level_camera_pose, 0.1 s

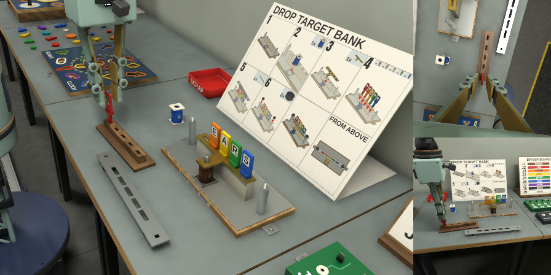R -195 405 796, 0 100 0, -81 0 -58, 26. Base. Camera 506, 3 54 84, 100 -6 0
R451601449500600500419500442026 B500500500

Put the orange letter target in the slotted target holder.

R451598449500600500419500442026
